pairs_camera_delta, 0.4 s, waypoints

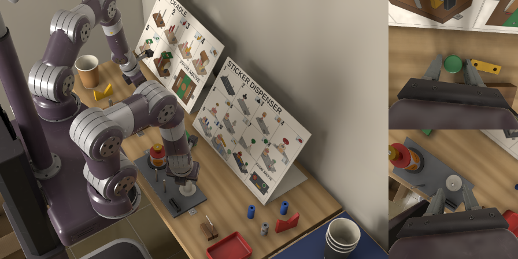R -26 154 1707, 8 36 93, 98 16 -15, 44. L -190 -161 2083, 31 49 81, 43 69 -58, 52. Base. Camera 1504, -1 -65 -76

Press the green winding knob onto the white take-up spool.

R: position x=+0 y=+0 z=+0 rotation rx=+0.1 ry=+0.0 rz=+0.0 | L: position x=+1 y=-1 z=+0 grip=-49 | base forward=+0 left=+0 turn_left=+0.0
